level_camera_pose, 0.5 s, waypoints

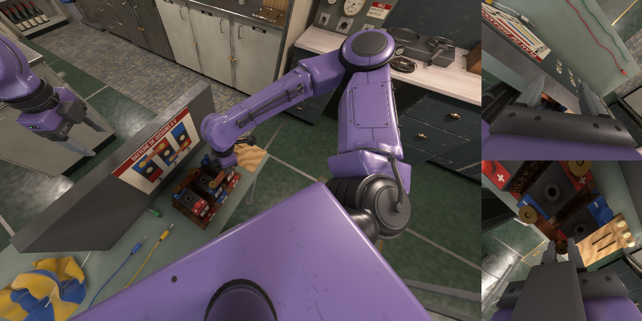R -53 523 252, -1 100 0, -46 0 89, 24. L -384 343 245, 0 100 0, 2 0 100, 66. Base. Head -27 62. Camera 666, 0 88 47, 100 0 0
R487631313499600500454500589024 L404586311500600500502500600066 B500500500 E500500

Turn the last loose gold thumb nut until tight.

R487631313500600499564500577012
